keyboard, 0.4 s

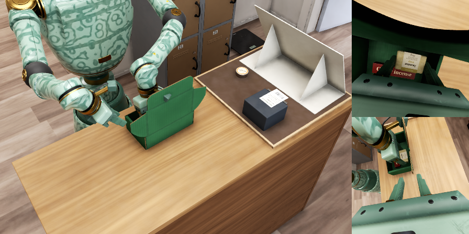R -179 844 797, 48 81 33, 57 -1 -82, 33. L -74 984 911, 15 97 -21, -80 0 -59, 71. Base. Camera 1052, 0 72 69, 100 0 0

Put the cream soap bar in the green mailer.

L> f41 w1 x4
